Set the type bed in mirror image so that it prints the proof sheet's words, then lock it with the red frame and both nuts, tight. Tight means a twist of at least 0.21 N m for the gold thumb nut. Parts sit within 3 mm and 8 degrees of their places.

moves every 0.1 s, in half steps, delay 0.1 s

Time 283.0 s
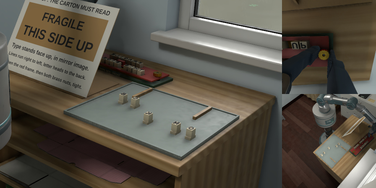C522 R459641688499600500467500594029e428525612

hold
hold
hold
hold
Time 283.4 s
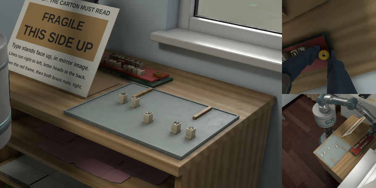C522 R459641688499600500475500597036e428526612

R500496496501494498500
R495496496501470498500
R491494496500440500500
R488494492500412500500
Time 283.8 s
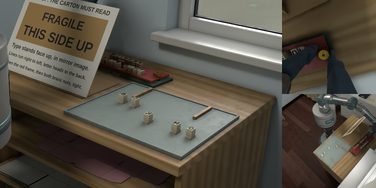C522 R459641688500600500456500590036e428525613

R488494488500396500500
R489496484500390500500
R492496483499390502500
R496496480497390501500
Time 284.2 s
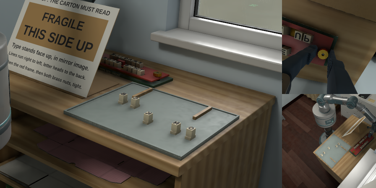C522 R457640686500600501407499536036e427521612

R498496479498388499500
R502496481500388500500
R505498480499388502500
R508498482497390501500
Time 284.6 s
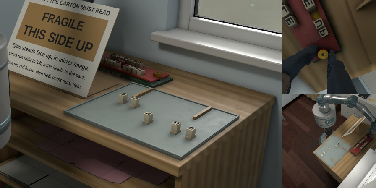C522 R457640683500600500405500469036e428518611

R509500484498392499500
R510498491498402499500
R511498496500418500483
R508496497500452500500
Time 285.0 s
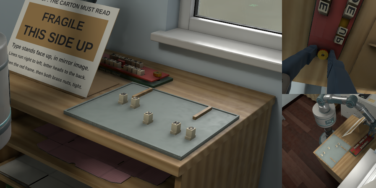C522 R459641681500600499449499414036e429518611

R504496495500482500500
hold
hold
hold
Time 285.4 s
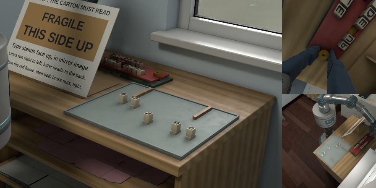C522 R459641681499600499462499407029e429519611

R496496498501530498500
R491496500501564498500
R489496504501592498500
R490496507502602501500
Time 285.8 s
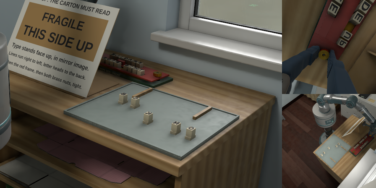C522 R458641682500600499438499422029e428519611

R491496509504608502500
R493496510504610500500
R497496512503612499500
R500496511503612499500
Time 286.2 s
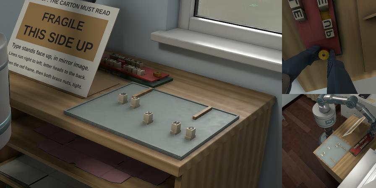C522 R457641684499600499401499486029e427521612

R502496510503612499500
R504496511503612499500
R507496508503612499500
R510496507503608497500
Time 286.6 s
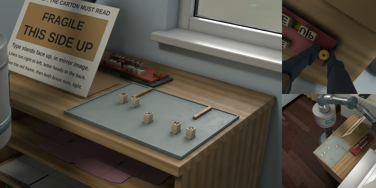C522 R458641687499600500426499568029e428524612

R509496504501598498500
R508496501501580498510
R504496500501548498507
R503496497501518498500
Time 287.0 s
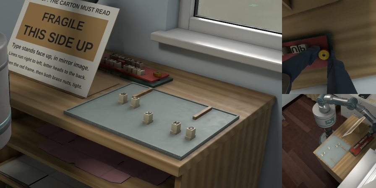C522 R460641688499600500474499596036e428526612

hold
R500498496500494500500
R494496495500470500500
R489494495500440500500
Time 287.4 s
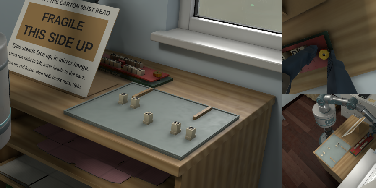C522 R460641688499600500468499595036e428526612

R484494491500412500500
R485494489501396498500
R489494484500390500500
R492496483500388500500
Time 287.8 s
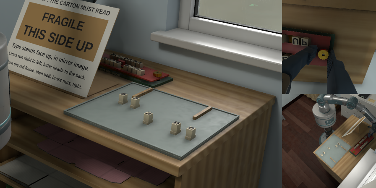C522 R457640687500600500416500554036e427522612

R496496480499388502500
R497496481498388499500
R502496481498390499500
R505498480498390499500
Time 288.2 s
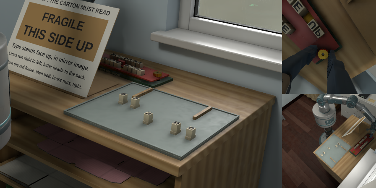C522 R456640683500600500402500479036e427519612

R510498483499388502500
R511500485499390502500
R510500491498402499500
R509498495498420499483
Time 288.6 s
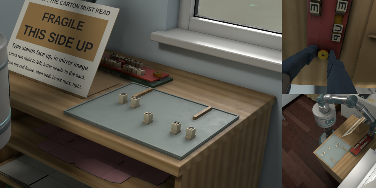C522 R458641681499600500437499423036e429518611

R506496496500452500500
R504496495500482500500
hold
hold
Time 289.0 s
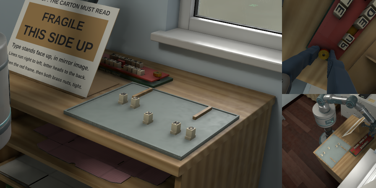C522 R459641681499600499462499407028e429519611

hold
R496496498501530498500
R491496500501564498500
R489496504501592498500
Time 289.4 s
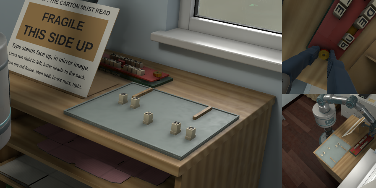C522 R459641681500600499451499413028e428519611

R490496507502604501500
R491496509504608500500
R493496510504610500500
R497496512503612499500
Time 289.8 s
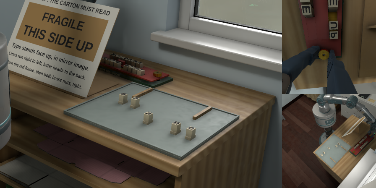C522 R457641683500600499406499467028e428520612

R500496511503612499500
R504496511503610499500
R507496510503610499500
R509496509503612499500
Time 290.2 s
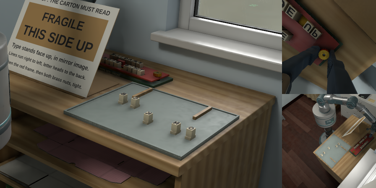C522 R457641686499600499410499543028e428524612

R510496507503610499500
R511496505501598498500
R510496502501580498510
R507496499502548496507
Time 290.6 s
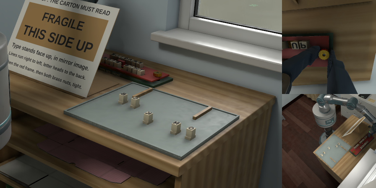C522 R459641688499600500467500594028e428526612

hold
R500496496501502498500
R498496495500494500500
R494494495500470500500
